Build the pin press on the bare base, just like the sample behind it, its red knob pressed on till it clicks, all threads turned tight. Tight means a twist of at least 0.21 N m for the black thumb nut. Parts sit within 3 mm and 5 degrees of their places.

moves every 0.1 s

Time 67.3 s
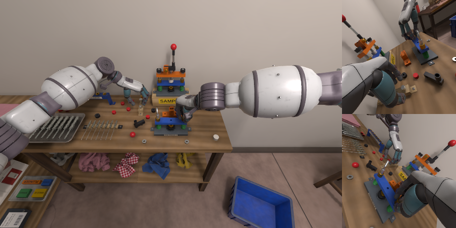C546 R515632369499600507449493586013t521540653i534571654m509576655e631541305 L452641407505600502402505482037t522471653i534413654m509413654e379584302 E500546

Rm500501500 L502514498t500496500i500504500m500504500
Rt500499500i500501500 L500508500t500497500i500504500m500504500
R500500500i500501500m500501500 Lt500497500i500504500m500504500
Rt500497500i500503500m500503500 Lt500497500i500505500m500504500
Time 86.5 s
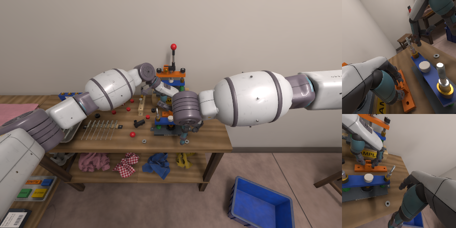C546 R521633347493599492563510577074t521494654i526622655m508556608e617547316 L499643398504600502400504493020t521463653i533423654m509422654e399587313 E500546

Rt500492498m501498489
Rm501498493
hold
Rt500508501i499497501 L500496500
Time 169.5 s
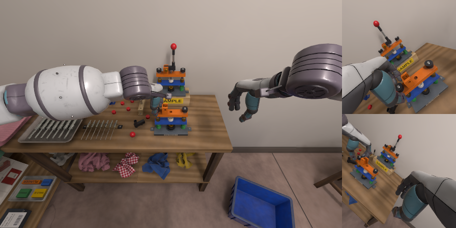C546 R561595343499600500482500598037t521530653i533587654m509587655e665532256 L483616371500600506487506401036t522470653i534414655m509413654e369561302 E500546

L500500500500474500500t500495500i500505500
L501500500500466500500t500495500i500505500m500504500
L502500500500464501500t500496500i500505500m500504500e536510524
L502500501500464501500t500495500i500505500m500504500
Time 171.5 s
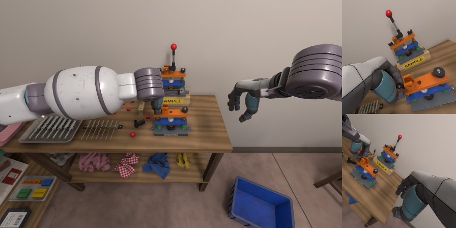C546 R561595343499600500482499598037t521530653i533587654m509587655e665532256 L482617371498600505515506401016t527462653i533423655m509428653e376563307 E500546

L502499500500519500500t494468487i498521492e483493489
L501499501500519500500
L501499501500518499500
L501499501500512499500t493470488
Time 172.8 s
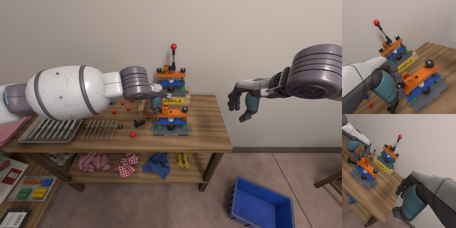C546 R561595343499600500482500598037t521530653i533587654m509587655e665532256 L482617372500600506487505401016t528462653i535423655m507429652e369561302 E500546

hold
L502500500t499500500i500499500m501498500
hold
Lt499503499i500495499m500494500
Lt496508500i500492500m501487501
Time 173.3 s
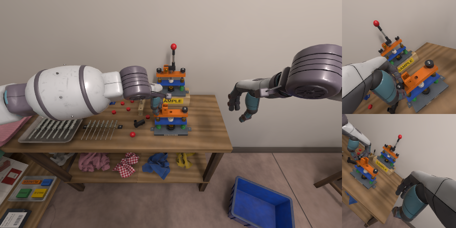C546 R561595343499600500482500598037t521530653i533587654m509587655e665532256 L482616372500600506486506401021t527464653i535421655m508425653e369561302 E500546

Lt494510500i499492500m501484502
Lt496505500m501490501
Lt498501500m500498501
Lm500502500
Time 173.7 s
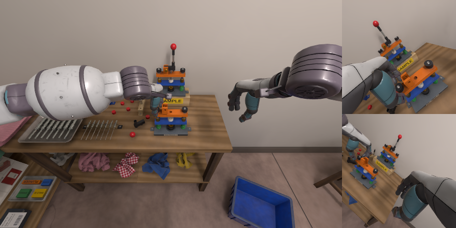C546 R561595343499600500482500598037t521530653i533587654m509587655e665532256 L483617371500600506486506401040t522472653i534413655m509411654e369561302 E500546

hold
Lt499499500m500501500
L500498500
L500491500500501500500
L499483501e498489501
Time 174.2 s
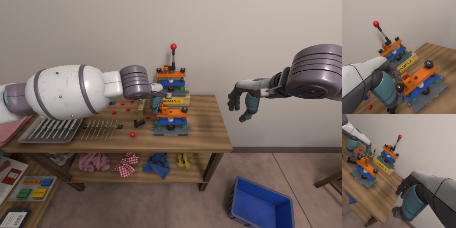C546 R561595343499600500482500598037t521530653i533587654m509587655e665532256 L483615371500600506486505401038t521471653i534413655m509413654e369560302 E500546

L496483505500503500500e496488499
L493488511500504500500e494490497
L489493516500505500500
L488495517500505500500
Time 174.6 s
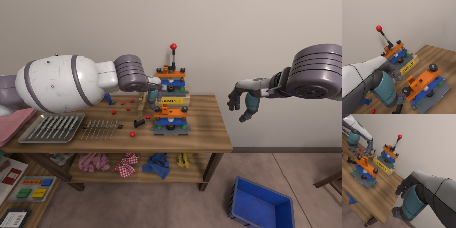C546 R561595343499600500482500598037t521530653i533587654m509587655e665532256 L480610375500600506481505402038t521471653i534413655m509413654e367556301 E500546

L491497512
hold
hold
hold
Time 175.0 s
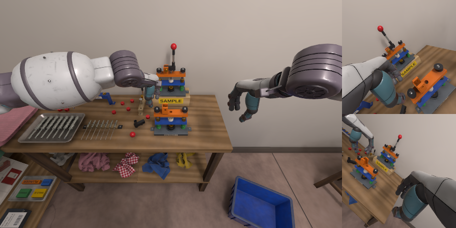C546 R561595343499600500482500598037t521530653i533587654m509587655e665532256 L478609378500600505478505403038t521471653i534413655m509413654e366555300 E500546

Lt500501501i500498501m500501500
Lt500510502i498488502m499510495
Lt500525502i494473502m498523474
Lt500535500i494466499m499530452
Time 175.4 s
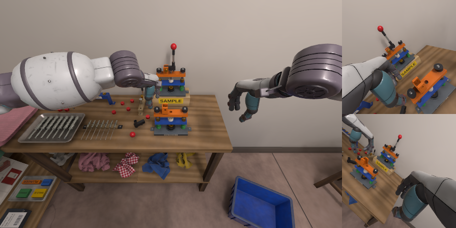C546 R561595343499600500482500598037t521530653i533587654m509587655e665532256 L478609378500600506478505403050t521482655i531398657m507427644e366555300 E500546

Lt501528498i492474496m501519452
Lt501519497i493486496m501505473
L500500500500501500500t500509498m501502490
Lm500500494
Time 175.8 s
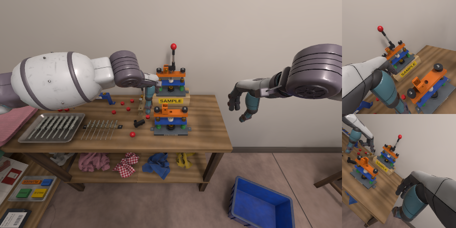C546 R561595343499600500482500598037t521530653i533587654m509587655e665532256 L478609378500600506478505403084t522513652i522373654m508445598e366555300 E500546

hold
Lt500495501i499504501m500500497
L500500501t500492501i499508501
Lt500489501i500510501
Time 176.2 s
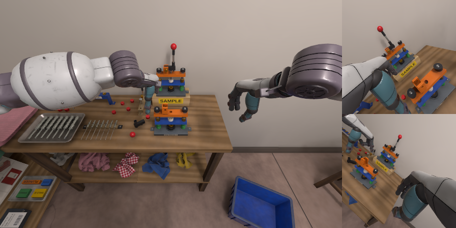C546 R561595343499600500482500598037t521530653i533587654m509587655e665532256 L478609378500600506478505403076t522509653i521379655m508446593e366555300 E500546

Lt500490500i500508499
L497502504t500490500i500506498
L492505510500502500500t500490500i500506499
L487507515500504500500t500489500i500507500
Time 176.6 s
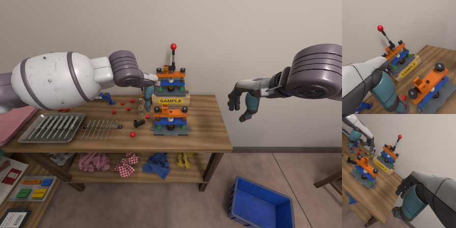C546 R561595343499600500482500598037t521530653i533587654m509587655e665532256 L476610380500600505477505403058t522496653i521389654m508446593e365556300 E500546

L486508518501505500500t500489500i500509500
L486509519501506500500t500489500i500510500e494499494
L486510519500507499500t500489500i500511500e495498495
L486509519500507499500t499490500i500511500
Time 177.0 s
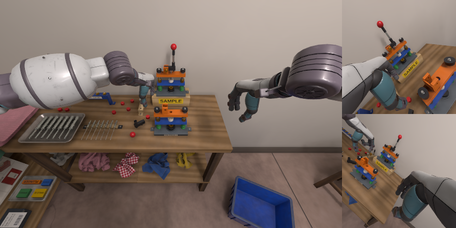C546 R561595343499600500482499598037t521530653i533587654m509587655e665532256 L472614386500600506470506405040t522483653i521400655m508446593e363556298 E500546

L486510519500507500500t500499500i500503500
L487509519501508500500t501489498i502513498m500500497
L487509519501508500500t500501500i500502500m500499500
L487509519501508499500t500498500i500501500m500500501
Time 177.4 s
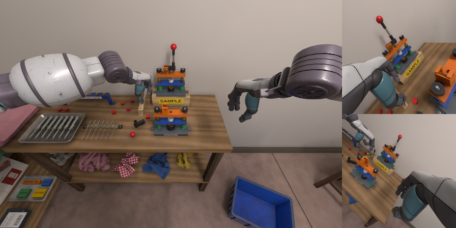C546 R561595343499600500482500598037t521530653i533587654m509587655e665532256 L465618395501600506458506409024t522473652i523413654m508446591e363556297 E500546

L488509519500509499500t500493499i500507499m500500501
L488510519500509500500t500500501i500500501m500500501
L488510520500508500500t500496500i500503500m500499500e503499503
L487510519501507500500t500504501i500495501m500500501e503500503
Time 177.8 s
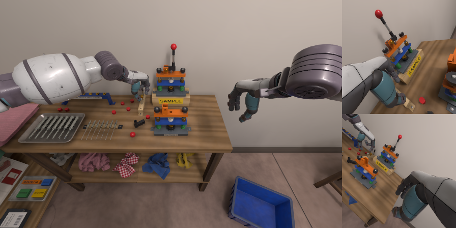C546 R561595343499600500482500598037t521530653i533587654m509587655e665532256 L461621402502600506449506414023t521472653i522413655m508446592e364557298 E500546

L487509519501507500500t500502500i500497500e504501504
L487510519500507500500e505503504
L487509520500506500500i499499500
L487510519500505500500
